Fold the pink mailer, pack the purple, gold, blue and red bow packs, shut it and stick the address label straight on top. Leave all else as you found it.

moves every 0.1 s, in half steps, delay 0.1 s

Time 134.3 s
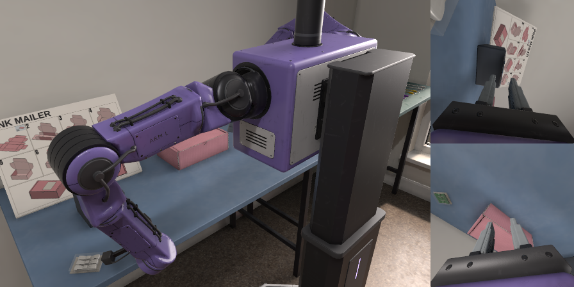C527 R513628532478594527496527404036e587540562 L428643437436500577500400500030e448565367

L469498535
L469500535
L478500523
L489500513
hold
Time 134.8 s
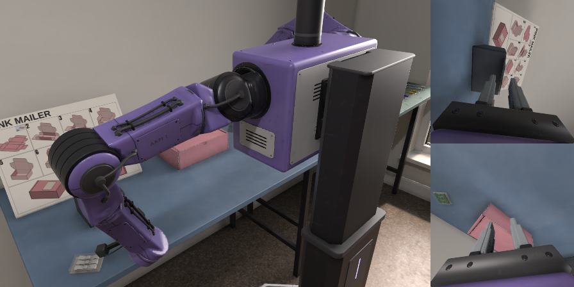C527 R513628532478594527496527404036e587540562 L423643443436500577500400500030e448566368

hold
hold
L500500500500500500470
hold
hold
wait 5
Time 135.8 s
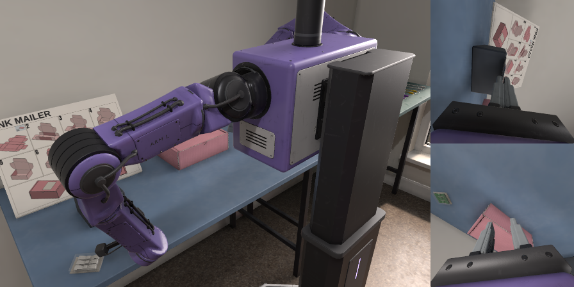C527 R513628532478594527496527404036e587540562 L423643443436500577500400500000e448566368

hold
hold
L500492500
L500482500
L500460500
L502442499
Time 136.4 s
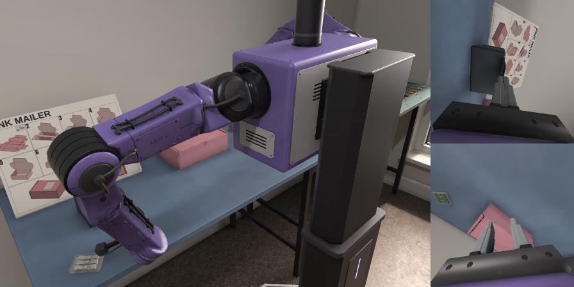C527 R513628532478594527496527404036e587540562 L423641443436500577500400500000e447563368

L502428499
L500428500e479422536
L501448502e483442532
L501472502
hold
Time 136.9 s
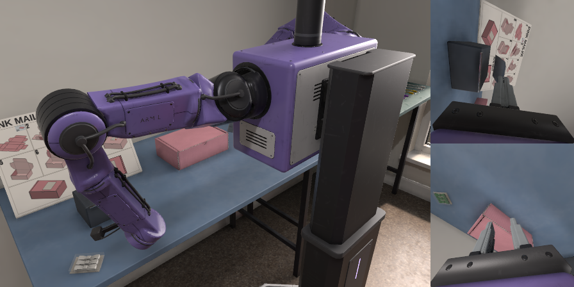C527 R513628532478594527496527404036e587540562 L423629443436501577499400501000e443549375

hold
L500500500501500502500
L500500500
hold
R497500511499496498500 L500494513499504498500
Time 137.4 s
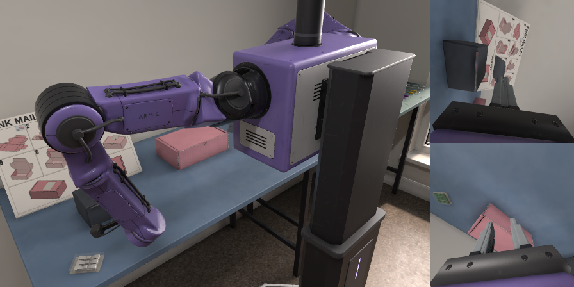C527 R513628532478594527496527404036e587540562 L423628443436500577500400500000e443550375

R492498527497488495500 L503486539496514493500
R483498552494476489500 L508472578494526485500
R474496578491464482500e530520509 L513460616490538478500
R464498594487454480500 L522452642488546473500
R459498601486448478500 L531452654485548472500
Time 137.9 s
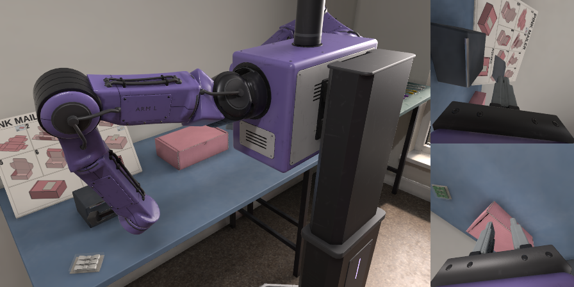C527 R510627541481596520512523403036e591543563 L424623456449508586492400504000e441539382

R446504593486446478464 L542456654484544470500e498426572
R432510580487444475500 L550460652485538472500e497444570
R422516562488448477500 L560468649485530472500e493462572
R420520545489452479500 L568478647486522474500
R430520531490462485500 L580488643487514480500
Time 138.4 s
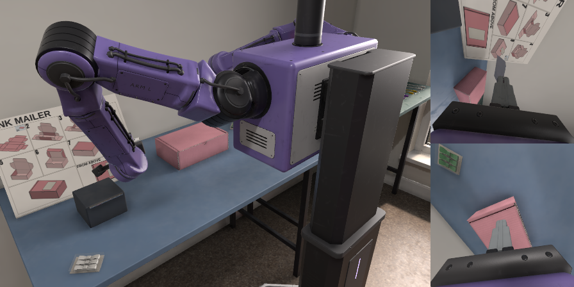C527 R497629559494600505551507414000e578549562 L433615489478524594475405519000e440528397

R449514519493472490500 L590500638488504486500
R469508510497484495500 L599512629493492495500
R485504506e483514493 L606522620495482503500
R495502503502496499500 L611530613498472513500
L613532605500466521500
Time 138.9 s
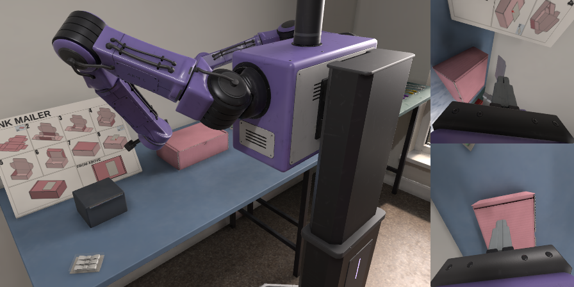C527 R489632562500600500564500423000e569553559 L452616517477531592469408523000e440530432

L617534598501462527500
L618532593503460530500
L620536588504460532500
L616544581505460534500
L599560561505466527500
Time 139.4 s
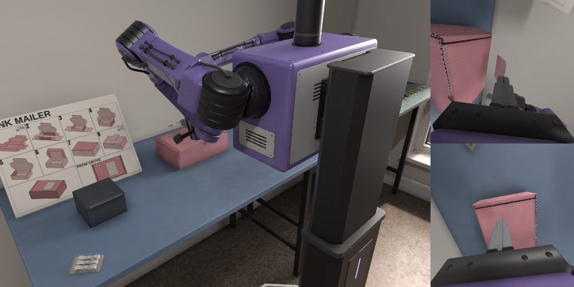C527 R488632563500600501564500423000e569553559 L475623538449522583482403515000e465544473

L569578531504478516500
L538580507
L514566497
L504542495
L501522497
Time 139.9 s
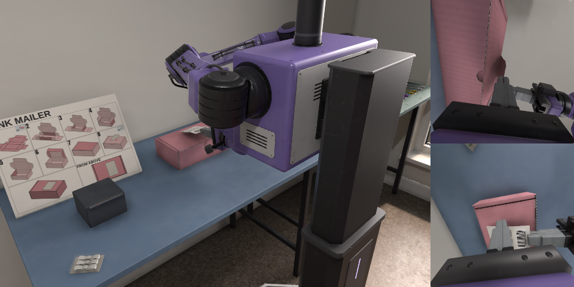C527 R488632562500600501564501423000e569553559 L487638543437515576490401511000e481559482

hold
hold
hold
hold
hold
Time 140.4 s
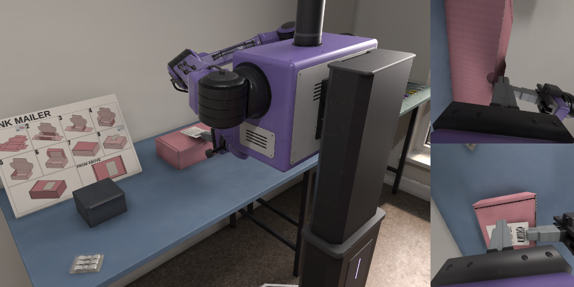C527 R488632562500600501564501423000e569553559 L487639543437515576490401512000e481560482

R481504478
R461512457
R446534443
R447554444e444534471
R466556462e458538477
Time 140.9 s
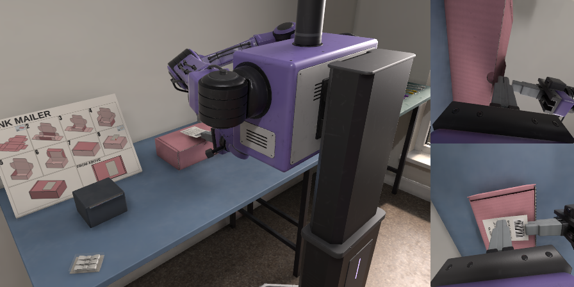C527 R482635556500600501564500423000e561556555 L487639543437515576490401512000e481560482

R482546480
R495532496
R499524498 L503498501500500500514
L503494501500500500509
L503498496
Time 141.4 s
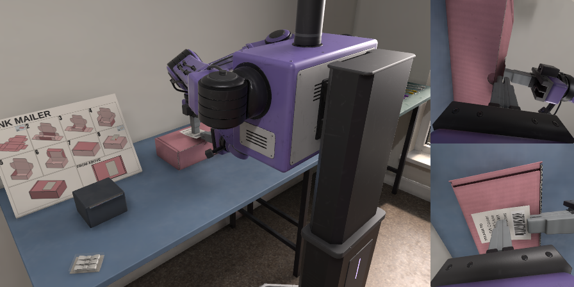C527 R479643552500600501564500424000e558560553 L487639543437515576490401512013e481559482

R499508503 L509498488
L519498476
L538496452e528492510
R501506502 L551492434e536490512
R502492499 L534488432
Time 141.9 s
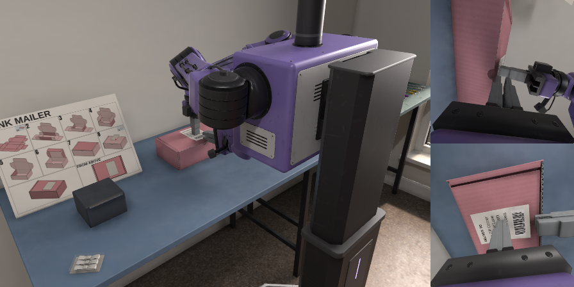C527 R479643552500600501564501424000e558560553 L491638538437516576490401512008e485558483

R504478498 L503484439500500500540
R504476498 L469478437501498502540
R503482496500500500540 L445472432501498502540
R503494496501500502540 L426468431500498500511e462450484
R503502496502500504540 L412466438500500500500e446448477
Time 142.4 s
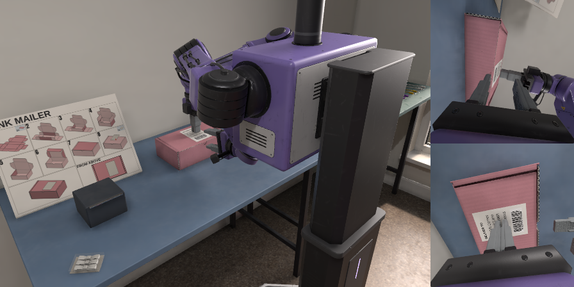C527 R480640552500600501564501423034e559557554 L489634523437516576490401512050e484550483

R501510497501500502522 L406464444e441450470
R500518500 L404464449e446450468
R500522500 L413468452e451454468
R500520500 L423472458
L442478468
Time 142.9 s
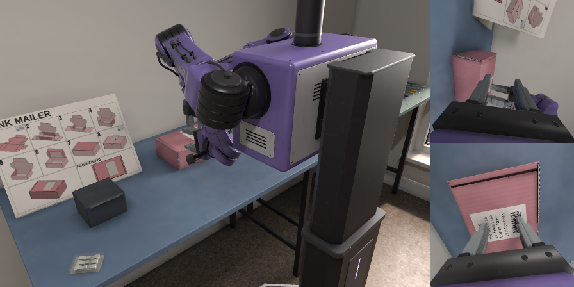C527 R480643551499600501564502423062e559559554 L470627512437516576490401512050e472540476

R502508499 L461486478
R502508499500500500500 L479492491
hold
hold
L498500501
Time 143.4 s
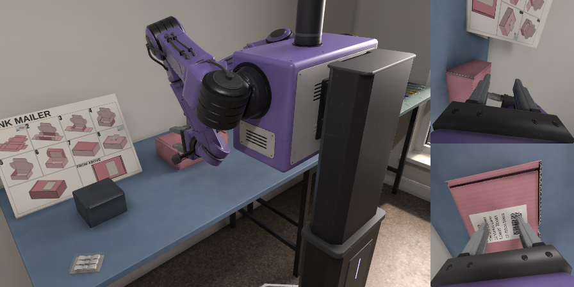C527 R480643551498600502564503423062e559559554 L464624508437516576490401512050e470537474

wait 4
L499502503
hold
hold
L498500501
hold
hold
R502482499
R507454501e514480509
R534426516e545458524 L500500500
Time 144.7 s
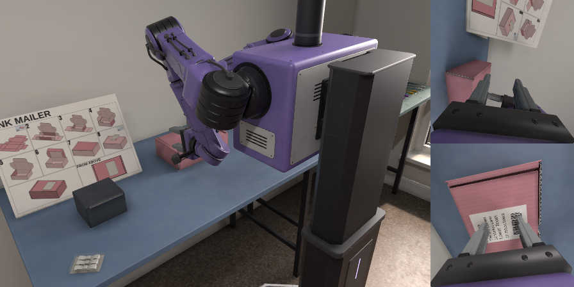C527 R480642551498600502564503423062e560557555 L463625509437516576490401512050e470537474

R570412528e577450538
R602418542e608446544
R622428550e622454541
R622442550e624462531
R611452545e613474521
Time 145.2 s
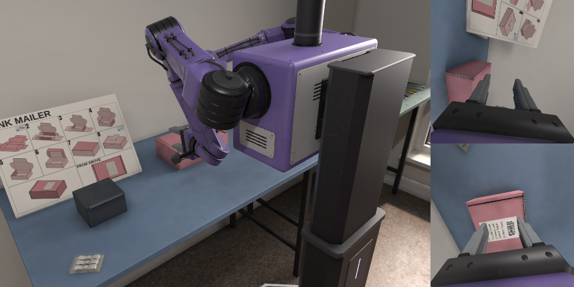C527 R497625559498600502564503423062e581547563 L464624509437516576490401512050e470537474

R583464532
R557476522
R532486512
hold
hold
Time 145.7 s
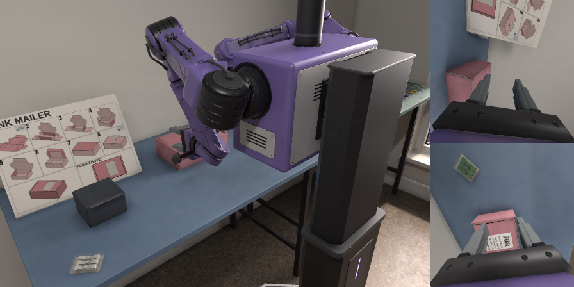C527 R511619564498600502564503423062e594545564 L464624509437516576490401512050e470537474

hold
hold
hold
hold
hold
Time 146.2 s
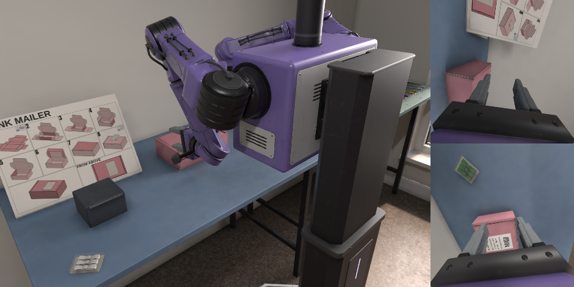C527 R511619565499600502564502423062e594545564 L464624509437516576490401512050e470537474

hold
hold
hold
hold
hold
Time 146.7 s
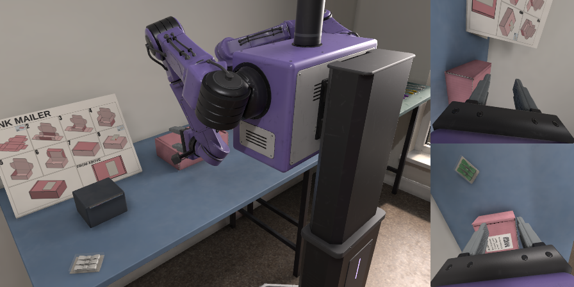C527 R511619565499600502564502423062e594545564 L464624509437516576490401512050e470537474

done
